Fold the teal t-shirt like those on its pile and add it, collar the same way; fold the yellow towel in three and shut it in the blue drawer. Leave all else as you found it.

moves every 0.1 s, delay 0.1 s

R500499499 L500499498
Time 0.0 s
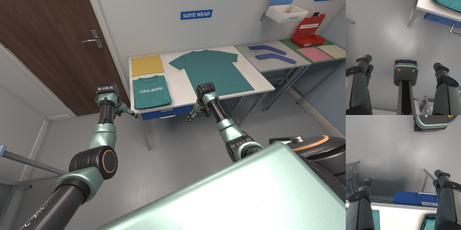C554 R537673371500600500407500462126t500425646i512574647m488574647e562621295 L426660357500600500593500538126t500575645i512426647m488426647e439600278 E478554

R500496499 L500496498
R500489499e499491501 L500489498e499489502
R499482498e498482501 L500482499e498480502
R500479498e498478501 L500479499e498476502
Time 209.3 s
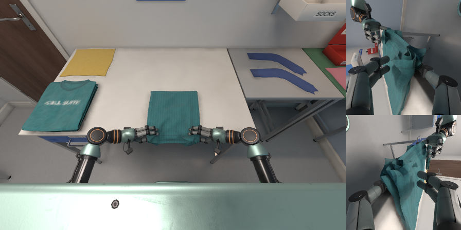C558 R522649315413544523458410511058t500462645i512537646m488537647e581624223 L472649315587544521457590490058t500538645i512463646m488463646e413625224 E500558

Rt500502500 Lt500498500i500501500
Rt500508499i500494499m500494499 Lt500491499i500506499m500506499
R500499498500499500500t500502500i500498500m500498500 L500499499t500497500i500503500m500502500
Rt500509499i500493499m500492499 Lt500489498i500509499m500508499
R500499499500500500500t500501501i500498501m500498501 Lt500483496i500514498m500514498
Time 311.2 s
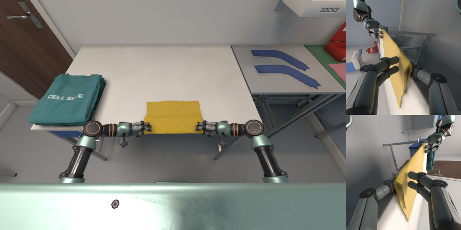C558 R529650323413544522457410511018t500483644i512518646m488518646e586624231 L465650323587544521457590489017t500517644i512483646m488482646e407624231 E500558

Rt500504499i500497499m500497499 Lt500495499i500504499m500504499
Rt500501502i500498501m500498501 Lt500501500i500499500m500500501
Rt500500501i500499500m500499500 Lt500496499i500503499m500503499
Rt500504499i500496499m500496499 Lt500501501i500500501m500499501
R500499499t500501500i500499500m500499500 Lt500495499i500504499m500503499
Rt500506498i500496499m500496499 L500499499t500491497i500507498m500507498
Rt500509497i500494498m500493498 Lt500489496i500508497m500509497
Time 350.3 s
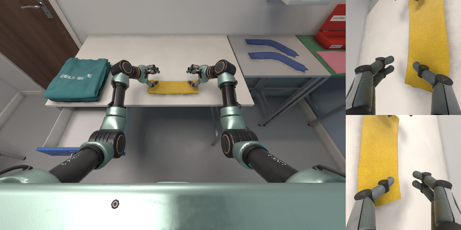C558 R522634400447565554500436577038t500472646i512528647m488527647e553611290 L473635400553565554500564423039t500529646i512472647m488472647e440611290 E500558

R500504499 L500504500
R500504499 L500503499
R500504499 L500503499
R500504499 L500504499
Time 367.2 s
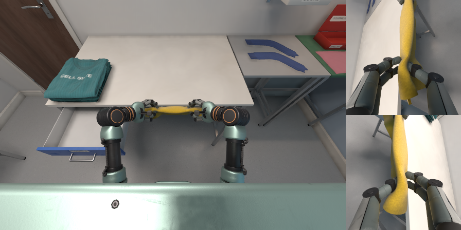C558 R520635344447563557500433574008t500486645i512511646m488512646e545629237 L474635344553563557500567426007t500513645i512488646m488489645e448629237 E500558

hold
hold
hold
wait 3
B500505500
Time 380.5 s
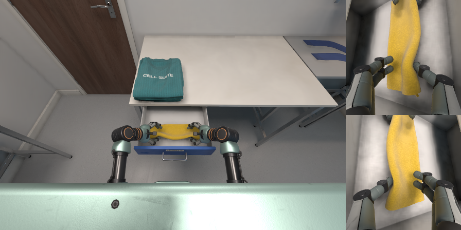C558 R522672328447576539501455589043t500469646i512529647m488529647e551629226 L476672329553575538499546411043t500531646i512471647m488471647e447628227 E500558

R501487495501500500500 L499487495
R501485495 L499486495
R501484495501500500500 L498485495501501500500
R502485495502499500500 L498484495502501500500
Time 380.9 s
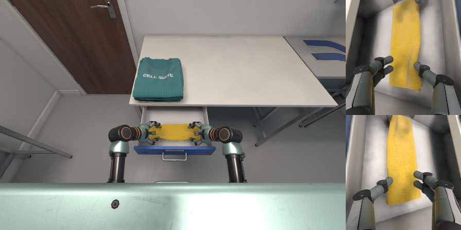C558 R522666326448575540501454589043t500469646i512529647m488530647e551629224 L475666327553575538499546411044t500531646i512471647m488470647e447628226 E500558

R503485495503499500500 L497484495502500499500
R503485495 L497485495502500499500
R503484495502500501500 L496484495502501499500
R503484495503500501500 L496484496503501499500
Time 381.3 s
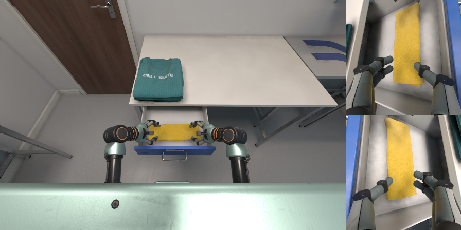C558 R524659324447574542501451587043t500469646i512529647m488530647e554628221 L474658325555574540498549413044t500531646i512471647m488470647e445628223 E500558

R503485496503500501500 L496485496503500499500
R504485496503499501500 L496485496503500500500
R505485496503499500500 L496486496503500500500
R505487496503500500500 L496487496503501499500
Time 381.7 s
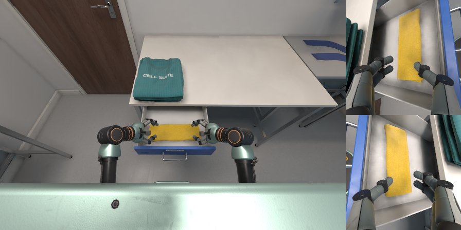C558 R525653323446571544501448585043t500469646i512529647m488530647e557628219 L472653324555572543498552415044t500531646i512471647m488470647e443628222 E500558

R504488497503500501500 L495487496
R504488497 L495488497502500499500
R504489497502500500500 L496489498502500499500
R503490497502500500500 L497491498502500500500
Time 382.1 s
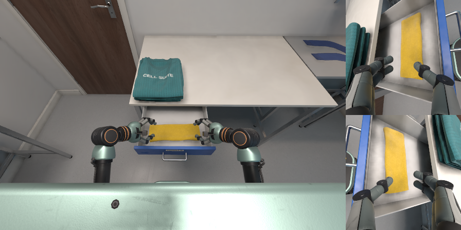C558 R527648322446570547501445583043t500469646i512529647m488530647e563627218 L470648323556569545499555417044t500531646i512471647m488470647e439628220 E500558

R503492498502499501500 L497492498502500500500
R503494499 L497494498
R502497499501500500500
R500498499 L499498499
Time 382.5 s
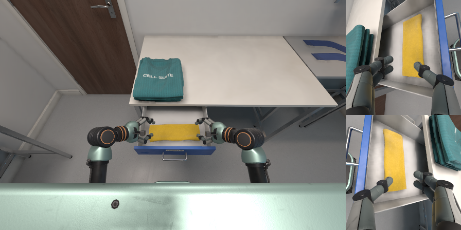C558 R528645321445568548501443582043t500469646i512529647m488530647e568626217 L469645322556568546499557418044t500531646i512471647m488470647e435627219 E500558

hold
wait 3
R500500499 L500500500
hold
R501500500 L499500499501500500500
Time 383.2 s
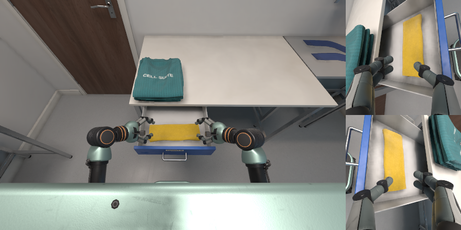C558 R528645321445568549501442582043t500469646i512529647m488530647e568626216 L469645322556569546499557418044t500531646i512471647m488470647e435627219 E500558

hold
hold
L500499500
R499499498501500500500
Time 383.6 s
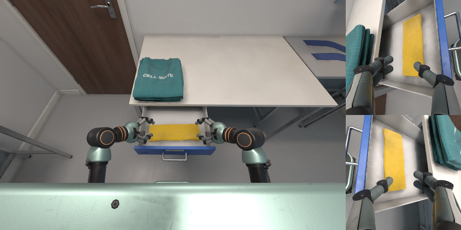C558 R529645321445568549501442582043t500469646i512529647m488530647e568626217 L469645322556568547499557418044t500531646i512471647m488470647e434627219 E500558

R499499497502500500500
R499498496504499501500
R499498494505499501500
R500498493506499501500
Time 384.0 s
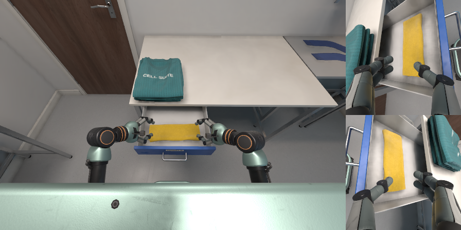C558 R528645320444566551501439579043t500469646i512530647m488530647e569625214 L469645322556568547499557418044t500531646i512471647m488470647e434627219 E500558

R499498493506499501500
R499499491507499501500
R498499490508499502500
R498499488508499502500
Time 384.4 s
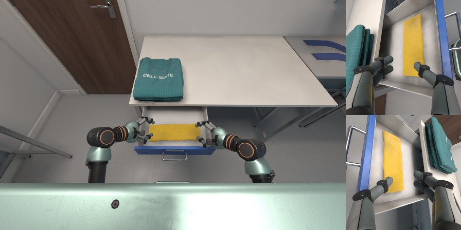C558 R528644317443560556500432573044t500469646i512530647m488530647e571622208 L469645322556568547499557418044t500531646i512471647m488470647e434627219 E500558

R499500487509499501500
R499500486508499501500
R499500486507499502500
R498501483505499502500
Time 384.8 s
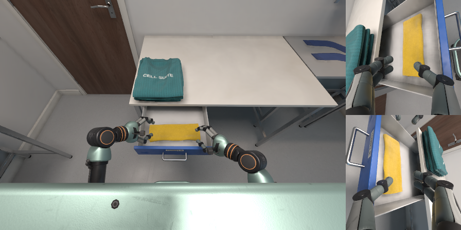C558 R527644311440550562501423564044t500469646i512530647m488530647e574615196 L469645322556568547499557418044t500531646i512471647m488470647e434627219 E500558

R498504479
R498507475500499500500
R498511472
R498514471499499501500
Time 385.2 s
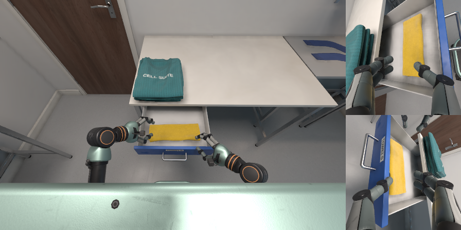C558 R526647301439549562501422562044t500469646i512530647m488530647e573608187 L469645322556568547499557418044t500531646i512471647m488470647e434627219 E500558

R498516471
R498517474499499501500
R498519477
R499518483
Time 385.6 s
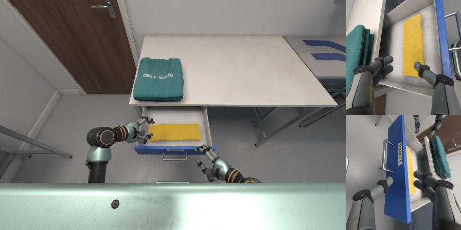C558 R526654291438549561501423563044t500469646i512530647m488530647e572602180 L469645322556568547499557418044t500531646i512471647m488470647e434627219 E500558

R499517489500499500500
R499516495501499500500
R499516499503500500500
R499515500504501499500
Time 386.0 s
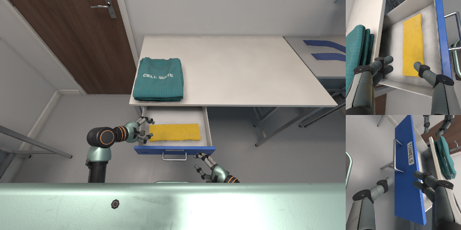C558 R525662287437547562501421562044t500469646i512530647m488530647e568602179 L469645322556568547499557418044t500531646i512471647m488470647e434627219 E500558

R499515500504501499500
R500514501504501499500
R500514501504501499500
R500512502503501500500
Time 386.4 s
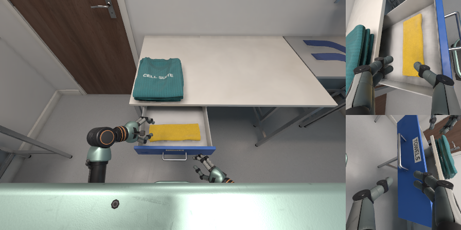C558 R525669287439544566501418557044t500469646i512530647m488530647e564604180 L469645322556568547499557418044t500531646i512471647m488470647e434627219 E500558

R500512502503500500500
R500510502503500499500
R500509502
R500506501501500500500
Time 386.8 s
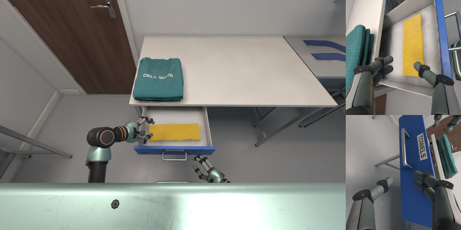C558 R525673288439542567501416554044t500469646i512530647m488530647e563605181 L469645322556568547499557418044t500531646i512471647m488470647e434627219 E500558

hold
hold
hold
R500500502
R500500503
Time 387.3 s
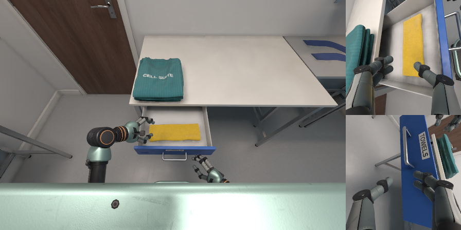C558 R525674288439542568501415553044t500469646i512530647m488530647e562607182 L469645322556568547499557418044t500531646i512471647m488470647e434627219 E500558

R500500504
R500499505
R500499507
R500499507
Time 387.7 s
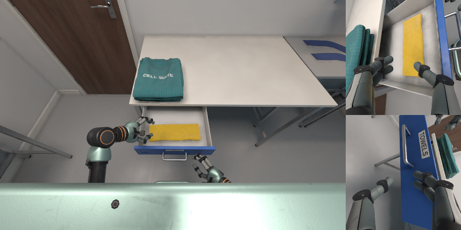C558 R525674290439542568501415553044t500469646i512530647m488530647e562607183 L469645322556568547499557418044t500531646i512471647m488470647e434627219 E500558

R500500507
R500500508
R500499510
R500499513
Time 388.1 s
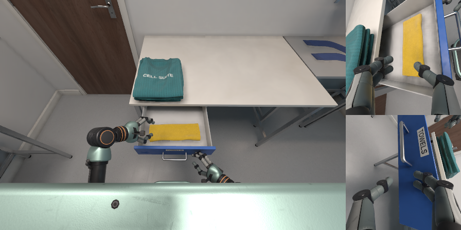C558 R525674294439542568501415553043t500469646i512530647m488528646e562610186 L469645323556568547499557418044t500531646i512471647m488470647e434627219 E500558

R500500514
R500500515
R500500515m500503501
R500499516
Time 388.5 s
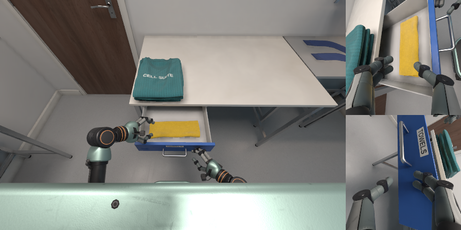C558 R525674299439542568501415553043t500469646i512530647m488528646e562613190 L469645323556568547499557418044t500531646i512471647m488470647e434627219 E500558

R500499517
R500499518m500504501
R500500518
R500500519
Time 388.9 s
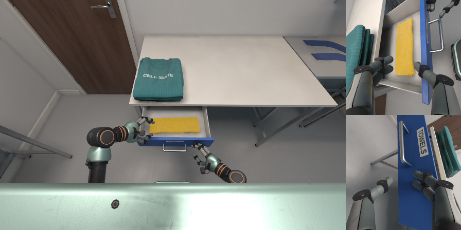C558 R525674305439542568501415553043t500469646i512530647m488528646e562616194 L469645322556568547499557418044t500531646i512471647m488470647e434627219 E500558

R500499520m500505501
R500499521
R500499522
R501499522
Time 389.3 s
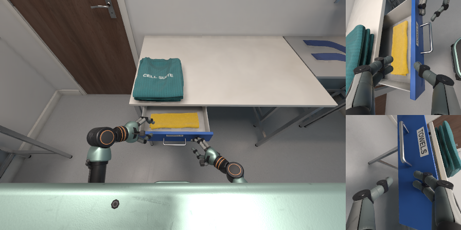C558 R525674315439542568501415553043t500469646i512530647m488528647e562621202 L469645322556568547499557418044t500531646i512471647m488470647e434627219 E500558

R501499522m500505501
R500500523
R500500523m500506501
R500499522m500506500
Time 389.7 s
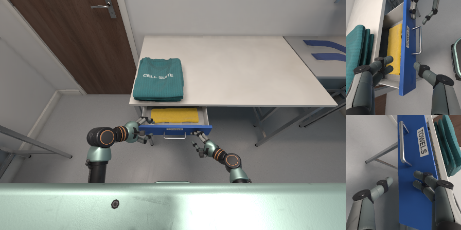C558 R526674323439542568501415553043t500469646i512530647m488529647e562624209 L469645322556568547499557418044t500531646i512471647m488470647e434627219 E500558

R500499523
R501499523
R501499522
R501499522m500505501
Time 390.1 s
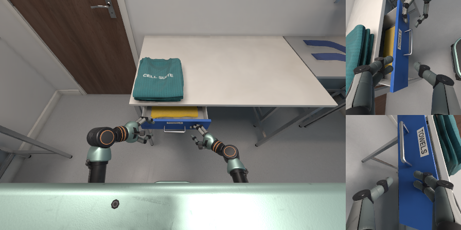C558 R526674333439542568501415553044t500469646i512530647m488530646e561627217 L469645322556568547499557418044t500531646i512471647m488470647e434627219 E500558

R500500520
R500500520
R500499519
R500499517m500503501
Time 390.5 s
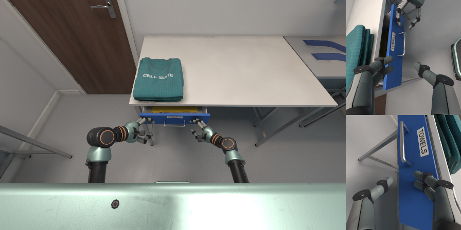C558 R526674342439542568501415553044t500469646i512530647m488531646e561629226 L469645322556568547499557418044t500531646i512471647m488470647e434627219 E500558

R500499516
R500499514m500503501
R500499513
R500499510m500503501
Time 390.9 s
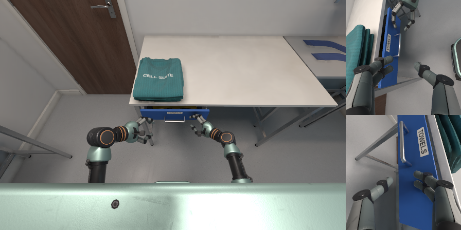C558 R526674349439542568501415553044t500469646i512530647m488531647e561630234 L469645322556568547499557418044t500531646i512471647m488470647e434627219 E500558

R500499506m500502501
hold
Rm500502500
hold
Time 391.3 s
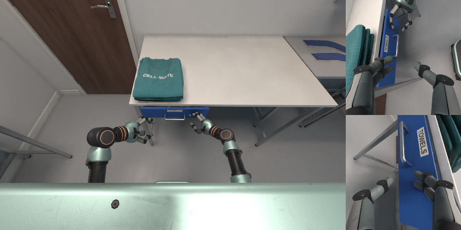C558 R526674352439542568501415553044t500469646i512530647m488531647e561630235 L469645322556568547499557418044t500531646i512471647m488470647e434627219 E500558

Rm500501500
R500500501
R500500502
R500499503m500501500
R500499503
R500500503m500501500
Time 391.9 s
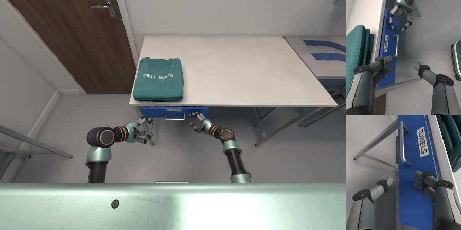C558 R526674352439542568501415553044t500469646i512530647m488530647e561630236 L469645322556568547499557418044t500531646i512471647m488470647e434627219 E500558

R500500502
R500500502
R500500503
R500499503
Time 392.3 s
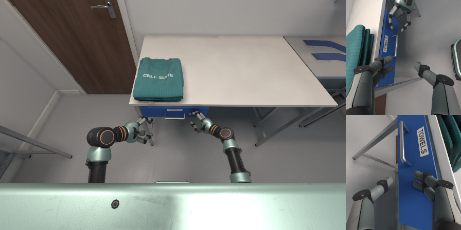C558 R526674353439542568501415553043t500469646i512530647m488530646e561630237 L469645322556568547499557418044t500531646i512471647m488470647e434627219 E500558

R500499503
R500499503
R500499503
R500499503
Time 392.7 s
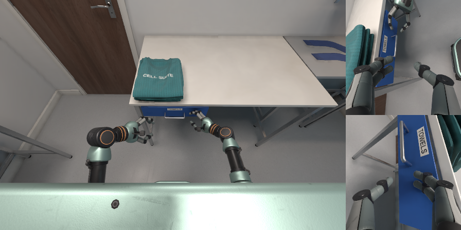C558 R526674355439542568501415553043t500469646i512530647m488529646e561630238 L469645322556568547499557418044t500531646i512471647m488470647e434627219 E500558

R500500503
R500500503
R500500503
R500499503
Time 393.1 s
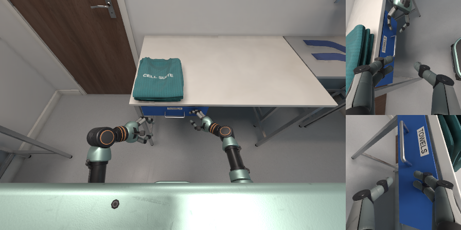C558 R526674356439542568501415553043t500469646i512530647m488529646e561630240 L469645322556568547499557418044t500531646i512471647m488470647e434627219 E500558

R500499503
R499499503m500503501
R499499503
R500499502
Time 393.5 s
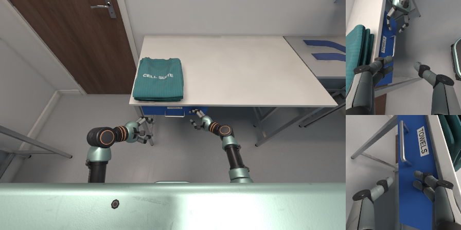C558 R526674357439542568501415553043t500469646i512530647m488529646e560630241 L469645322556568547499557418044t500531646i512471647m488470647e434627219 E500558

R500499502
R500499503
R500500504
Rm500505501
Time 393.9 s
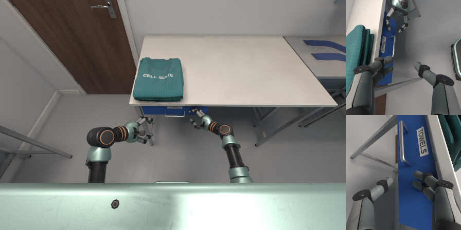C558 R526674358439542568501415553042t500469646i512530647m488528646e560630242 L469645322556568547499557418044t500531646i512471647m488470647e434627219 E500558

R500500500m500506502
Rm500507502
hold
hold
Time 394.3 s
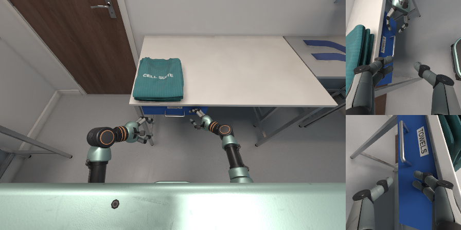C558 R526674358439541568501415553043t500469646i512530647m488528647e560630241 L469645322556568547499557418044t500531646i512471647m488470647e434627219 E500558

Rm500507501
hold
R500499499i500501500m500508501
R500499495m500509501
R500498489t500498500i500502500m500509501
R500498484
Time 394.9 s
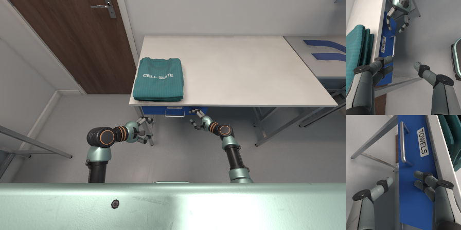C558 R526674356439542568501415553046t500469646i512530647m488534648e560630240 L469645322556568547499557418044t500531646i512471647m488470647e434627219 E500558

R501497480t500498500i500502500m500499499
R501496479i500502500m500496499
R501495478t500498500i500502500m500497499
R502494478
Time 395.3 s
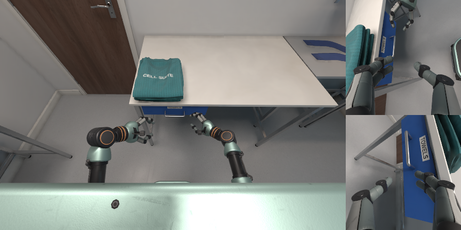C558 R526673348439542568501415553049t500467646i512532647m488535647e561630233 L469645322556568547499557418044t500531646i512471647m488470647e434627219 E500558

R502493478499500500500t500498500i500502500
R502492478498501500500
R503491478497501500500t500498500i500502500m500501500
R503490479496501500500
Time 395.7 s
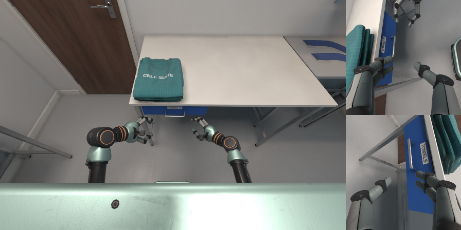C558 R527670339440544567501416555052t500465646i512534647m488534647e563628223 L469645322556568547499557418044t500531646i512471647m488470647e434627219 E500558

R503489480496500499500t500498500i500502500m500502500
R504488481496500499500
R505486482496500500500t500498500i500502500m500502500
R505486483497501500500t500499500
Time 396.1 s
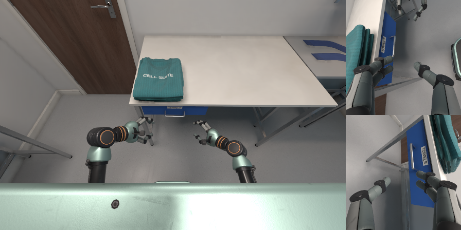C558 R529666330441548565501420560055t500463646i512535647m488535647e565626215 L469645322556568547499557418044t500531646i512471647m488470647e434627219 E500558

R505487485497501500500t500498500i500502500m500502500
R504486487497500500500t500499500
R505486489497500500500t500498500i500502500m500502500
R505487490497501500500
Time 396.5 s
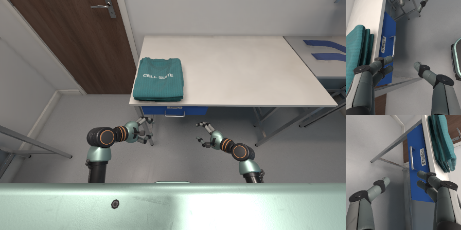C558 R531660324442552563501423564058t500462646i512537647m488537647e571623209 L469645322556568547499557418044t500531646i512471647m488470647e434627219 E500558

R504488492497500500500t500498500i500502500m500502500
R503490494498500500500
R502492496
hold
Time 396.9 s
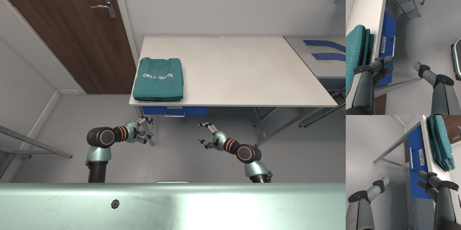C558 R533655321442554561501426567061t500460646i512539647m488539647e577620207 L469645322556568547499557418044t500531646i512471647m488470647e434627219 E500558

hold
hold
hold
hold
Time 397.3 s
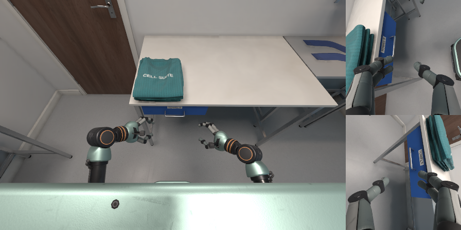C558 R533655321442554561501426567062t500460646i512539647m488539647e577620207 L469645322556568547499557418044t500531646i512471647m488470647e434627219 E500558

hold
R500499499
hold
hold
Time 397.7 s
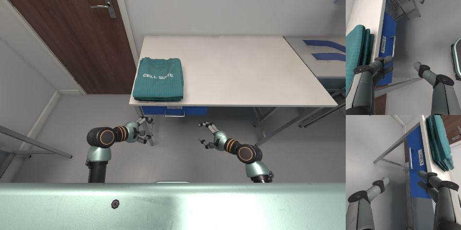C558 R533655321442554561501425567062t500460646i512539647m488539647e577620207 L469645322556568547499557418044t500531646i512471647m488470647e434627219 E500558

done
